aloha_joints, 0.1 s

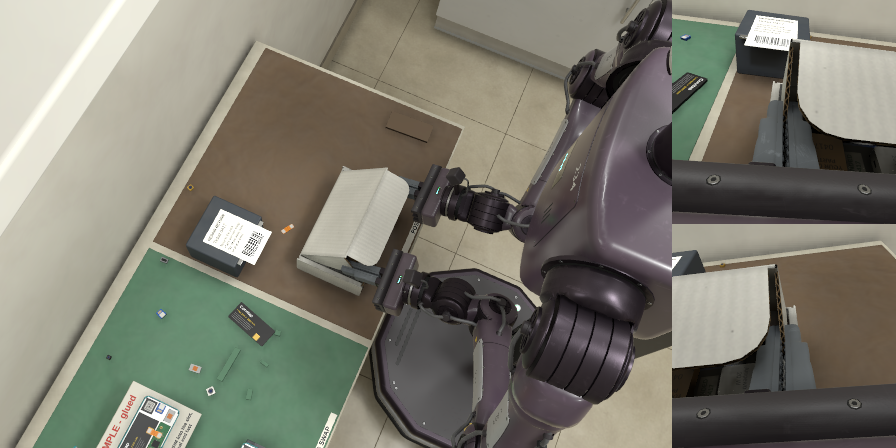R joints 3 28 -90 89 81 -18 31, 368 -99 112, 96 -2 -28, -2 -100 -2, 2. L joints -4 27 -79 91 75 -11 28, 369 98 111, 96 2 -28, 3 -100 2, 2. Torso joints 882. Base. Camera 296 472 1345, 10 -34 -94, -91 -41 5
[-0.077, 0.464, -1.384, 1.580, 1.308, -0.198, 0.490, 0.02, 0.056, 0.484, -1.570, 1.562, 1.417, -0.310, 0.540, 0.02, 0.882, 0.000, 0.000, 0.000]

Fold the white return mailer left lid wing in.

[-0.082, 0.457, -1.378, 1.568, 1.308, -0.185, 0.498, 0.00, 0.050, 0.475, -1.566, 1.547, 1.418, -0.296, 0.545, 0.00, 0.882, 0.000, 0.000, 0.000]
